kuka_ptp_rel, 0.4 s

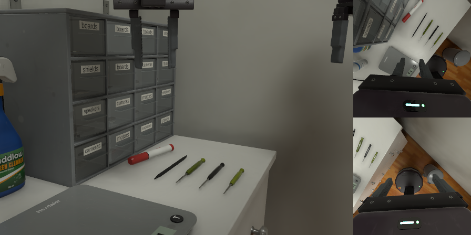R joints 14 -9 -7 91 -24 -108 32, 505 -99 238, 0 0 -100, 0 -100 0, 110. L joints 79 54 -100 87 -63 -6 105, 524 296 226, 11 -7 -99, -29 -96 3, 38. Torso joints 945. Camera 39 433 247, 92 -33 -21, -33 -94 3

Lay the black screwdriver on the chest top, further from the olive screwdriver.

R: PTP_REL {A1 -0.01, A2 0.00, A3 -0.06, A4 0.01, A5 0.00, A6 -0.01, A7 0.05}
L: PTP_REL {A1 -0.52, A2 -8.78, A3 -2.20, A4 -2.80, A5 8.13, A6 -0.50, A7 -8.72}
L: GRIP(25.7)
